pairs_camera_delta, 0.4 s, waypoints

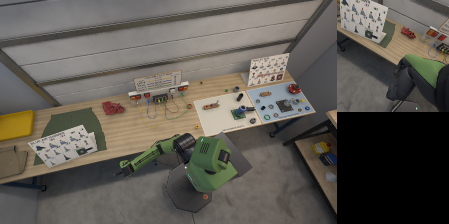R -325 434 1289, -13 74 66, -33 -66 67, 16, tips 17 25 107, 17 69 108, 6 44 74, -10 40 66. Base. Camera 1600, 0 -46 -89

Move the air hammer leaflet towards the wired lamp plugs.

position x=+0 y=-1 z=+0 grip=+1 thumb thumb_x=+0 thumb_y=+0 thumb_z=+0 index index_x=+0 index_y=+0 index_z=+0 middle middle_x=+0 middle_y=+0 middle_z=+0 ring ring_x=+0 ring_y=+0 ring_z=+0 | base forward=+40 left=-1 turn_left=-2.6
